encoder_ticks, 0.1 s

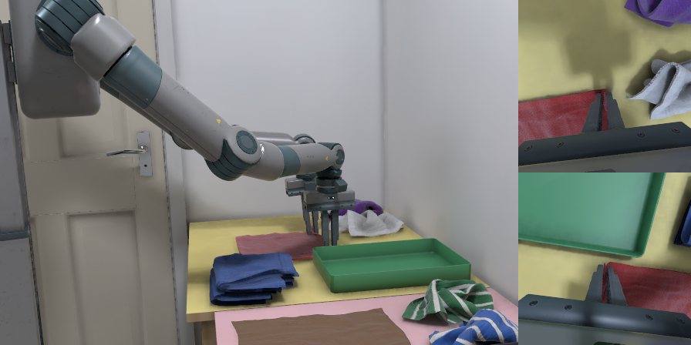R joints 44 6 -42 53 31 -86 -49, 688 -122 775, 0 0 -100, -97 23 0, 9. L joints 45 -5 -22 39 12 -80 -85, 733 91 776, 7 -1 -100, 97 -23 7, 10. Torso joints 867. Base. Camera 7 -1509 1267, 33 93 -17, 94 -34 -5
2543,2118,1565,2650,2405,1071,1495,9,2564,1991,1797,2497,2181,1142,1077,10,867,0,0,2048

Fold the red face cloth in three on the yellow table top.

2538,2120,1564,2658,2404,1070,1499,6,2555,1994,1796,2509,2181,1137,1078,8,867,0,0,2048
